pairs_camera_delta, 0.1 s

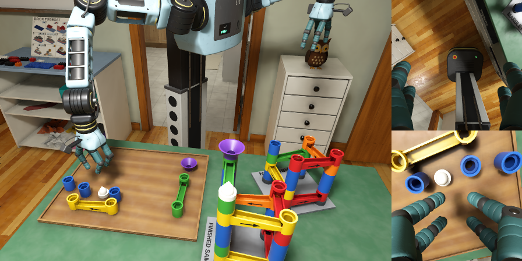R -309 105 833, 0 83 56, -88 -26 40, 27, tips 18 -22 131, 19 21 131, -19 21 131, -19 -21 131. L 433 -321 970, -1 83 55, -64 42 -65, 112, tips 19 66 131, 19 -66 131, -19 -66 131, -19 66 131. Base. Camera 661, 1 -83 -55

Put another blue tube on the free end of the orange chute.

R: position x=-29 y=+30 z=-6 rotation rx=-0.1 ry=+4.2 rz=+3.6 grip=+1 thumb thumb_x=+0 thumb_y=+0 thumb_z=+0 index index_x=+0 index_y=+0 index_z=+0 middle middle_x=+0 middle_y=+0 middle_z=+0 ring ring_x=+0 ring_y=+0 ring_z=+0 | L: position x=+0 y=+0 z=+0 rotation rx=+0.0 ry=-0.1 rz=+0.1 | base forward=+0 left=+0 turn_left=+0.0
